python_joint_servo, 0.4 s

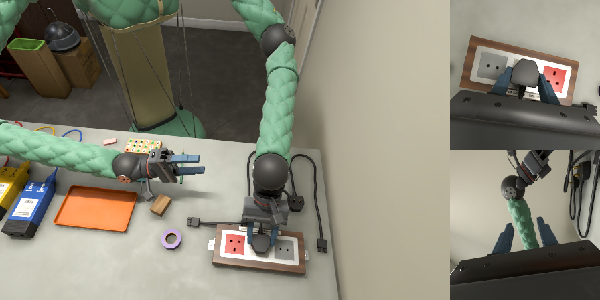R joints 45 55 -74 105 -126 -26 -85, 786 -157 172, 60 78 21, 13 17 -98, 46. L joints 63 9 -68 59 54 -59 7, 1023 -106 64, 40 -31 -86, -63 -78 -1, 49. Torso joints 758. Camera 1160 -330 802, -48 34 -81, 55 83 2
right.servo_j([0.791, 0.954, -1.292, 1.825, -2.192, -0.459, -1.479])
right.gripper.move(0.046)
left.servo_j([1.099, 0.158, -1.194, 1.036, 0.948, -1.035, 0.123])
left.gripper.move(0.049)
torso.move(0.758)

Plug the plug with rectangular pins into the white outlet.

right.servo_j([0.793, 0.953, -1.293, 1.823, -2.193, -0.459, -1.477])
left.servo_j([1.088, 0.145, -1.197, 1.005, 0.944, -1.020, 0.110])
left.gripper.move(0.039)
